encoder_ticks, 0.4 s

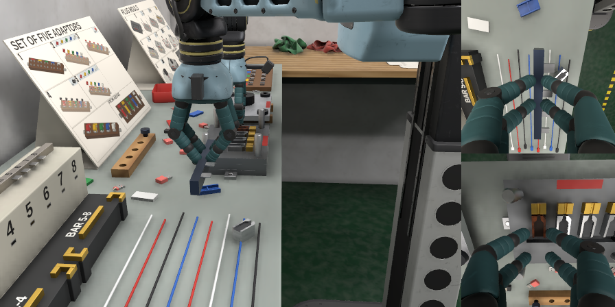R joints 79 22 -95 112 77 -86 2, 351 -6 73, 0 0 -100, 1 100 0, 20, tips 19 -18 131, 19 18 131, -19 17 131, -19 -17 131. L joints 79 91 -84 128 87 -86 37, 355 349 135, 0 0 -100, -100 1 0, 5, tips 18 11 130, 19 -10 130, -19 -10 130, -19 11 130. Torso joints 739. Base. Camera 250 968 392, 10 -92 -39, -99 -10 -2
2944,2294,968,3328,2920,1073,2072,20,19,-18,131,19,18,131,-19,17,131,-19,-17,131,2952,3082,1097,3510,3043,1064,2472,5,18,11,130,19,-10,130,-19,-10,130,-19,11,130,739,0,0,2048

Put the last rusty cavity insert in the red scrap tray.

2936,2291,960,3322,2911,1079,2073,19,19,-18,131,19,18,132,-19,17,130,-19,-17,130,2953,3081,1098,3511,3042,1061,2474,0,18,-12,118,20,27,102,-18,28,100,-18,-27,100,739,0,0,2048
